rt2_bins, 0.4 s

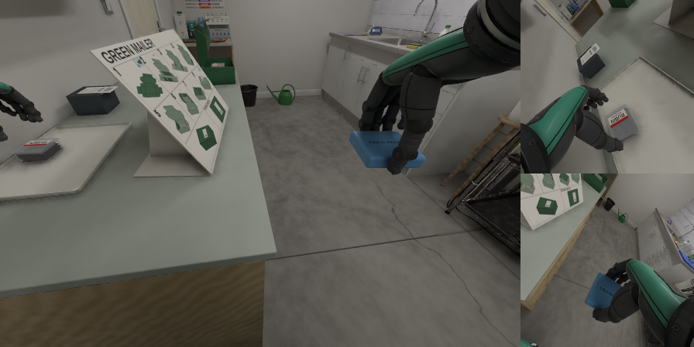R 441 -163 1037, 0 0 -100, 100 -1 0, 66, tips 16 6 125, 21 86 126, 5 87 125, -12 87 122, -28 83 109. L 658 592 956, -2 1 -100, -99 -10 2, 83, tips 15 2 125, 21 -96 126, 4 -96 125, -13 -97 121, -27 -93 108. Base. Head 0 24. Camera 214 0 1177, 76 0 -65, 0 -100 0

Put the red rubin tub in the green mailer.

0 128 128 128 128 128 128 120 128 128 128 128 128 128 128 128 128 128 128 128 128 128 128 131 130 89 128 128 128 34 128 128 128 128 128 128 128 128 128 128 128 128 128 128 128 128 128 128 128 128
